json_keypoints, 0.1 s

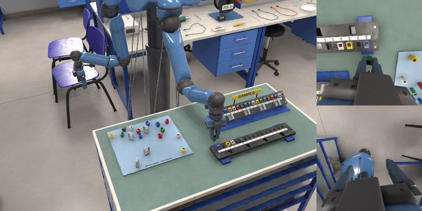R 271 -400 -7, 0 0 -100, -42 -91 0, 94. L 356 653 85, 5 7 -100, 66 -75 -2, 20. Base. Camera 1399 1024 1148, -65 -44 -62, -55 84 -3
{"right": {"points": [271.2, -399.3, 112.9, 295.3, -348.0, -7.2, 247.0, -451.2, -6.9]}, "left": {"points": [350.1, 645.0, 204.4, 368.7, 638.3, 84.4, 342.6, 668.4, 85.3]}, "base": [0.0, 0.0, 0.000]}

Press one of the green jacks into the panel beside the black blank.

{"right": {"points": [271.2, -399.4, 112.9, 295.2, -348.0, -7.2, 246.9, -451.3, -6.9]}, "left": {"points": [325.9, 676.3, 206.3, 333.3, 674.2, 86.1, 325.3, 692.5, 87.0]}}
